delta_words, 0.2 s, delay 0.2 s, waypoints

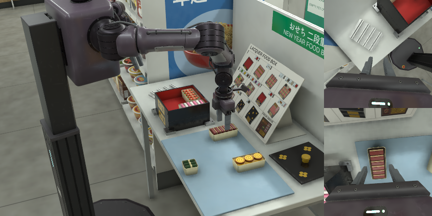R 197 904 1433, 0 100 0, 31 0 -95, 63. L -163 803 1834, 29 95 -15, -45 0 -89, 31. Base. Camera 980, -3 50 87, 100 6 0

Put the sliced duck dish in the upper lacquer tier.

R down 14 tipaway 0 L right 0 ccw 1 B500500500
